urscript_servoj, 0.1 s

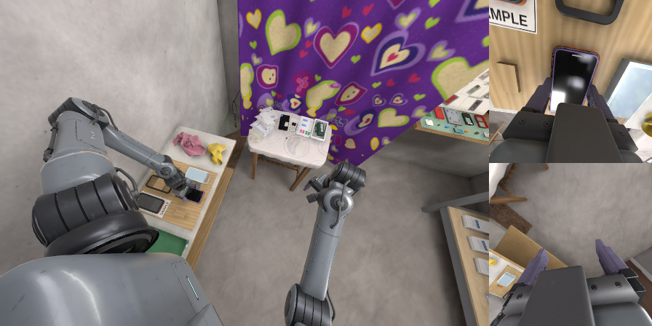R joints 32 -14 -28 79 11 -114 21, 535 19 286, 0 0 -100, 0 -100 0, 94. L joints -17 83 -55 107 -19 -23 -142, 125 467 30, 0 0 -100, 83 56 0, 70. Torso joints 756. Base. Camera 200 51 911, 29 37 -88, 79 -61 0
servoj([0.5661, -0.2403, -0.4910, 1.3746, 0.1886, -1.9869, 0.3645]) # right
rq_move(0) # right
servoj([-0.3040, 1.4434, -0.9525, 1.8670, -0.3342, -0.4029, -2.4860]) # left
rq_move(66) # left
set_torso([0.756])
set_base([0.000, 0.000, 0.0000])

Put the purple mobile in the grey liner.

servoj([-0.3051, 1.4439, -0.9532, 1.8677, -0.3308, -0.4039, -2.4868]) # left
rq_move(25) # left
set_base([0.000, 0.000, 0.0004])
